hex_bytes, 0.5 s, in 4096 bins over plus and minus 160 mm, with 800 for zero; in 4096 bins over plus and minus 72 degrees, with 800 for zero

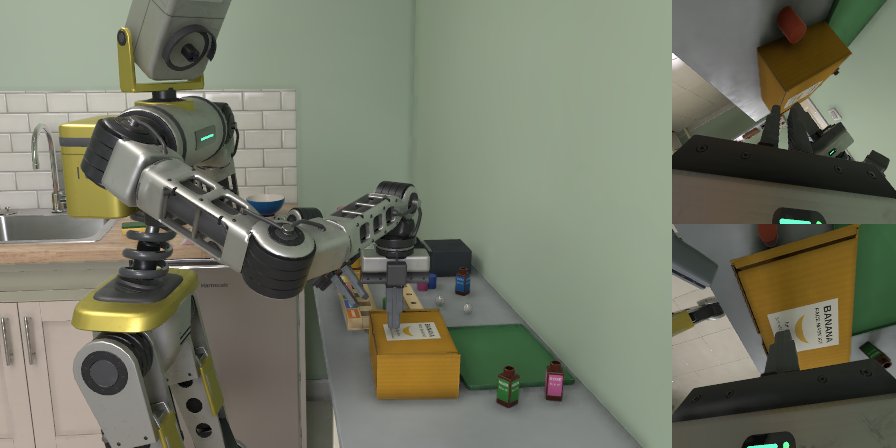R 97 443 1079, 0 100 0, 100 0 2, 0. L 38 436 1172, 49 50 -71, 72 -69 1, 12. Base. Camera 1366, 0 25 97, 100 0 0

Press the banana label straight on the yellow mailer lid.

77D7C369A800800800A2E80080080080080080093A800800800
